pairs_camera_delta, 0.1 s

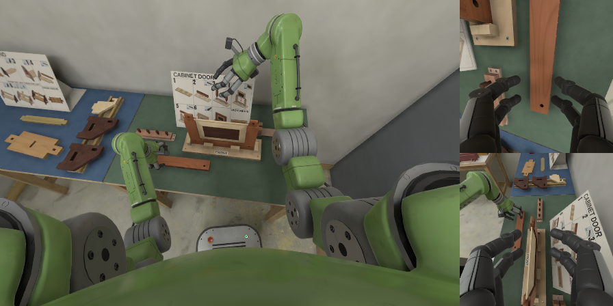R -37 -244 624, -72 32 62, 7 -85 52, 46, tips 18 -31 146, 18 31 146, -18 31 146, -18 -31 147. L -329 18 829, 4 18 98, -11 98 -18, 54, tips 19 36 146, 18 -34 146, -18 -34 146, -18 34 146. Base. Head -5 62. Camera 817, 0 -47 -88

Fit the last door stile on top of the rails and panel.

R: position x=+0 y=+0 z=+0 grip=+1 thumb thumb_x=+0 thumb_y=+0 thumb_z=+0 index index_x=+0 index_y=+0 index_z=+0 middle middle_x=+0 middle_y=+0 middle_z=+0 ring ring_x=+0 ring_y=+0 ring_z=+0 | L: position x=+0 y=+4 z=+14 rotation rx=-7.8 ry=-0.9 rz=+0.5 grip=+9 thumb thumb_x=+0 thumb_y=+3 thumb_z=+0 index index_x=+0 index_y=-6 index_z=+0 middle middle_x=+0 middle_y=-5 middle_z=+0 ring ring_x=+0 ring_y=+6 ring_z=+0 | base forward=+0 left=+0 turn_left=+0.0
